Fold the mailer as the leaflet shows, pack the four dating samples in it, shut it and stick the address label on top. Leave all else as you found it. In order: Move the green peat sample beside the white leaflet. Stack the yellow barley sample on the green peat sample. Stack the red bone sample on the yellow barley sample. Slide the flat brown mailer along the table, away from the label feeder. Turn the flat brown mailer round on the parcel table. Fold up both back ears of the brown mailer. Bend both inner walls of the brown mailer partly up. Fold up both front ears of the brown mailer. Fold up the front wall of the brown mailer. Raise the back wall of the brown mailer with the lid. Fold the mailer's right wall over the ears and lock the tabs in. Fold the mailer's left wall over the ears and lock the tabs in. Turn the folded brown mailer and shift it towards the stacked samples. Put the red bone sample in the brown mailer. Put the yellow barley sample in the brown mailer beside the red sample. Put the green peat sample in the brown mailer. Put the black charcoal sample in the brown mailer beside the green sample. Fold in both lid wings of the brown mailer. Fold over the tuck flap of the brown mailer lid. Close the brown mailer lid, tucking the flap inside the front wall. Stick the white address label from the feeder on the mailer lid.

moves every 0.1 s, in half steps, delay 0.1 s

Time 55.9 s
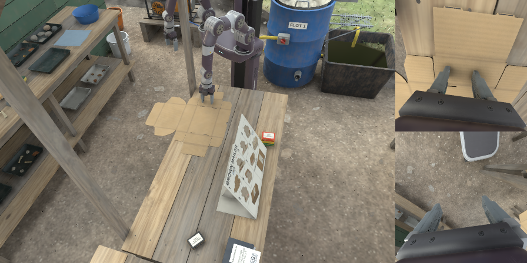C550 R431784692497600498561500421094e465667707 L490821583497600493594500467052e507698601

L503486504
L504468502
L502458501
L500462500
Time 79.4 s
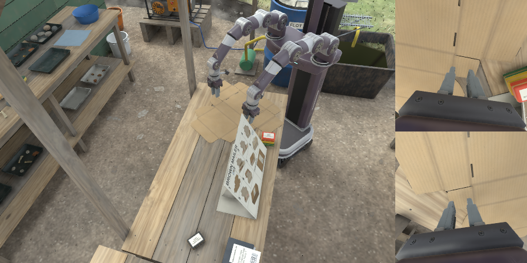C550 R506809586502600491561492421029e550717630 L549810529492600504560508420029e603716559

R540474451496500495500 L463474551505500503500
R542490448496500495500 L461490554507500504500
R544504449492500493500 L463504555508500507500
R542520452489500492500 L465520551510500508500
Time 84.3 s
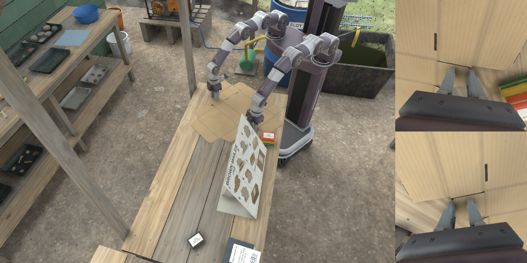C550 R504821591501600493560494421030e548725631 L556822523492600502560507421030e604722555

R506500497 L494500511
R507494495 L494494511
R507482495 L493482512
R511470492 L495468513
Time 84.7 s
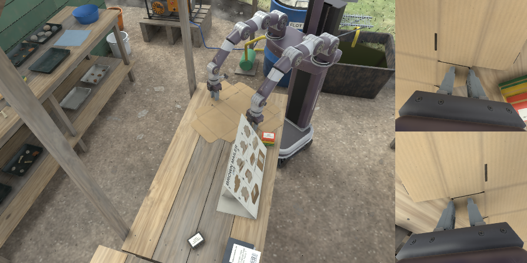C550 R504821591501600493560494421031e548724631 L556821523492600502560506421031e604722556

R516458488 L492458518
R516452488 L490452518
R521450478 L481450526
R528454465498500499500 L475454537502500501500
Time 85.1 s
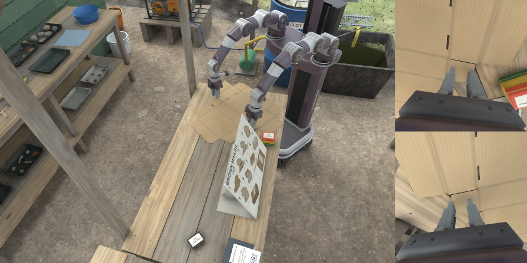C550 R506813589501600492561493421029e550718631 L554813526491600503560507420029e604716558

R535466457497500496500 L469466544504500502500
R539476453496500495500 L464476549505500503500
R542490452494500494500 L462490552507500504500
R541504450491500495500 L462504552508500507500
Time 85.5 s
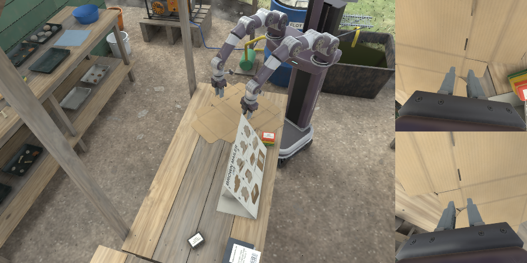C550 R513806580503599490560490421029e554714627 L547806535490599505560510421029e602711563

R540520451489500492500 L464520549510500508500
R535532457487500491500 L468532546512500511500
R530544466487500491500 L473544537514500512500
R523548474487500491500 L482548529513500509500
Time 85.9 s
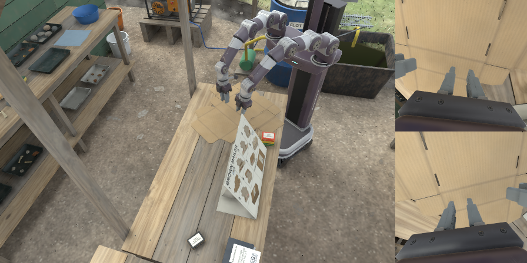C550 R521810569509598483560481422029e557718623 L539810546485598512559519422029e599716567

R515544485490500492500 L490544518508500507500
R505528496 L496528507
R500484504504500505500 L503484499496500495500
R492440514512500511500 L512440491490500490500
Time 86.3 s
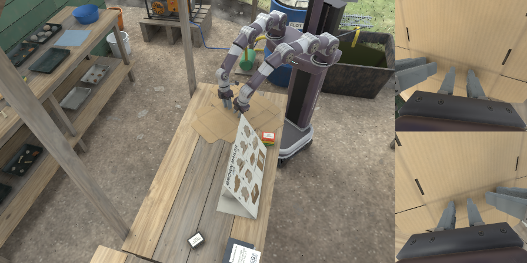C550 R524819565514596477558474423029e556726622 L536819550481596518558526423029e597723566

R480420532514500512500 L527420471486500488500
R467422552512500511500 L543424455488500489500
R467444573508500507500 L562444450492500493500
R474468589505500503500 L580468455496500495500
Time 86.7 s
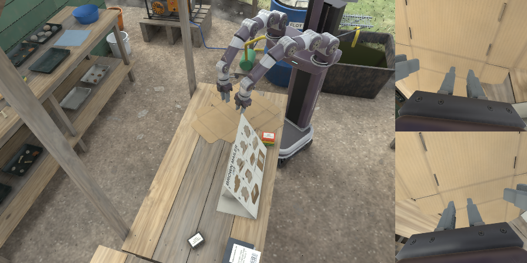C550 R520805571506599485560485421029e557714624 L541805544488599510560515421029e600713567

R481486597 L589486458
R482494600504500502500 L594494458497500496500
R484502601 L594502458
R482510600504500500500 L591510459497500496500
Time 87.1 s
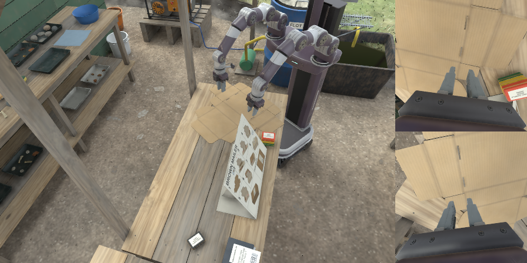C550 R515801591504599488560488421029e555703634 L558801534490599507560512421029e609702562

R482518600506500501500 L590518456497500496500
R479526596 L588524457497500496500
R480534582504500502500 L577534460496500498500
R482542570504500502500 L562542466496500498500
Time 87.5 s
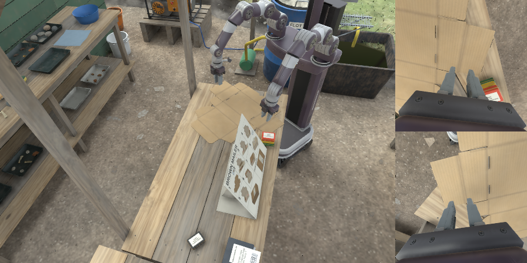C550 R511805611503599490560490421029e551700644 L577805524491599506560510421029e618699555

R486540551 L547540473
R489534533 L531532481496500498500
R495518518501500503500 L516518491
Le493504492
